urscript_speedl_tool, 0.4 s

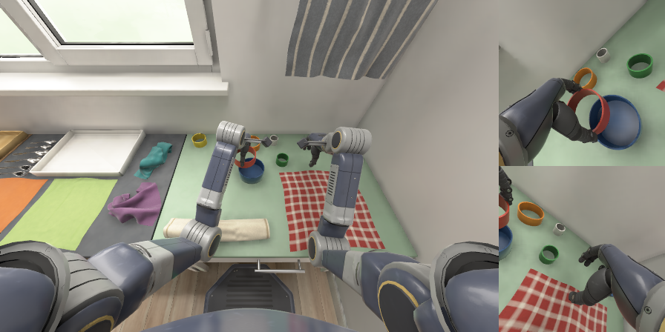R 231 487 421, 0 100 7, 0 -7 100, 65, tips 14 7 124, 24 87 126, 6 87 126, -10 40 66, -22 39 60. L -20 525 461, -1 100 0, -16 0 -99, 91, tips 14 5 124, 24 -101 125, 6 -101 125, -10 -42 56, -22 -42 51. Base. Head 0 53. Camera 1419, 0 80 60, 100 0 0

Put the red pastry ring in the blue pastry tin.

speedl(in_tool([0.000, 0.000, 0.000, 0.00, 0.00, 0.00]), a=5) # right
rq_move(81) # right
set_thumb([0.000, 0.000, 0.000]) # right
set_index([0.000, 0.000, 0.000]) # right
set_middle([0.000, 0.000, 0.000]) # right
set_ring([0.000, 0.000, 0.000]) # right
set_little([0.000, 0.000, 0.000]) # right
speedl(in_tool([0.073, 0.064, 0.012, -0.01, 0.01, 0.09]), a=5) # left
rq_move(53) # left
set_thumb([0.000, 0.000, 0.000]) # left
set_index([0.000, 0.000, 0.000]) # left
set_middle([0.000, 0.000, 0.000]) # left
set_ring([0.000, 0.000, 0.000]) # left
set_little([0.000, 0.000, 0.000]) # left
set_base([0.000, 0.000, 0.000])
set_head([0.00, 0.00])
